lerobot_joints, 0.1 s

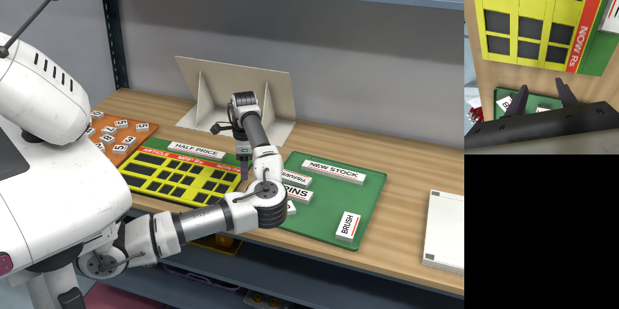R joints 28 95 -80 92 -84 99 -78, 756 168 956, 1 1 -100, 61 79 2, 54. Torso joints 594. Base. Camera -7 -773 1801, 51 67 -55, 79 -61 -1
{"j1.pos": 28.4, "j2.pos": 95.5, "j3.pos": -79.9, "j4.pos": 92.3, "j5.pos": -84.4, "j6.pos": 99.0, "j7.pos": -77.7, "grip.pos": 49, "t1.pos": 593.6, "forward.pos": 0.0, "left.pos": 0.0, "turn_left.pos": 0.0}

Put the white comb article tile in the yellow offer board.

{"j1.pos": 35.2, "j2.pos": 94.9, "j3.pos": -79.6, "j4.pos": 95.1, "j5.pos": -84.5, "j6.pos": 99.5, "j7.pos": -86.2, "grip.pos": 49, "t1.pos": 593.3, "forward.pos": -0.1, "left.pos": 0.2, "turn_left.pos": 0.0}
